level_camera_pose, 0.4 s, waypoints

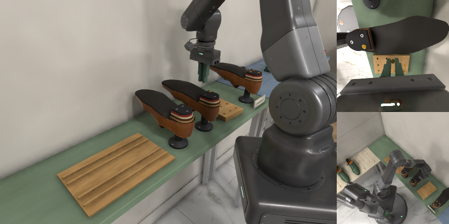R 137 351 862, 0 100 0, -70 0 71, 10. Camera 519, 0 50 86, 100 0 0
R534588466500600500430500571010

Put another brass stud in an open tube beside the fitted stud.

R534581445500600500430500571000
